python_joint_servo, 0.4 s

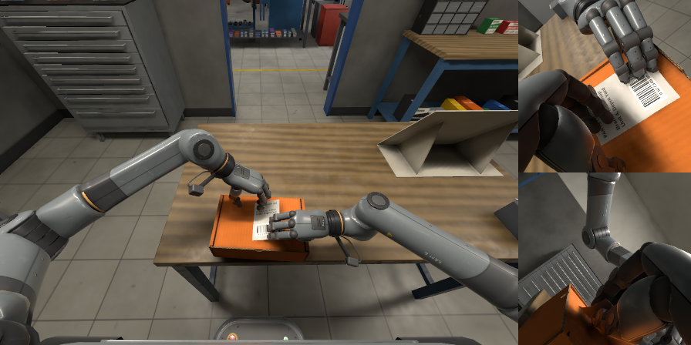R joints 1 64 -28 128 143 -44 -108, 347 -38 900, 17 77 -61, -23 63 74, 0, tips 17 41 123, 24 54 124, 6 52 124, -13 48 120. L joints 39 50 -43 105 -91 70 137, 431 27 911, -1 1 -100, 2 100 1, 40, tips 17 -19 124, 26 -75 125, 6 -75 125, -15 -75 121. Torso joints 637. Base. Head 0 49. Camera 129 -1 1389, 66 0 -75, 0 -100 0
right.servo_j([0.021, 1.118, -0.481, 2.233, 2.491, -0.774, -1.879])
right.gripper.move(0.000)
right.move_thumb(0.017, 0.041, 0.123)
right.move_index(0.024, 0.054, 0.124)
right.move_middle(0.006, 0.052, 0.124)
right.move_ring(-0.013, 0.048, 0.120)
left.servo_j([0.686, 0.874, -0.750, 1.839, -1.595, 1.219, 2.383])
left.gripper.move(0.040)
left.move_thumb(0.017, -0.019, 0.124)
left.move_index(0.026, -0.075, 0.125)
left.move_middle(0.006, -0.075, 0.125)
left.move_ring(-0.015, -0.075, 0.121)
torso.move(0.637)
base.move(0.000, 0.000, 0.000)
head.move(0.001, 0.850)

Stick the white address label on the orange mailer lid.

right.servo_j([0.022, 1.116, -0.481, 2.229, 2.492, -0.778, -1.879])
right.move_thumb(0.019, 0.057, 0.117)
right.move_index(0.023, 0.045, 0.120)
right.move_middle(0.006, 0.047, 0.122)
right.move_ring(-0.013, 0.047, 0.119)
left.servo_j([0.679, 0.850, -0.787, 1.814, -1.637, 1.197, 2.375])
left.move_thumb(0.017, -0.018, 0.124)
